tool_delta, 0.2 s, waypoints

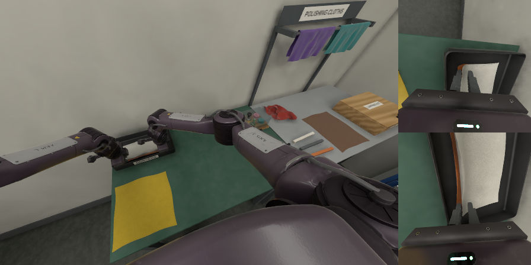R -206 652 454, -12 95 29, -35 -31 88, 14. L -400 653 377, -11 95 29, -35 -31 88, 14. Base. Camera 683, 0 76 66, 100 0 0

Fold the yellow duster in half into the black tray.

R500501492500500500500 L500500491 B500500500
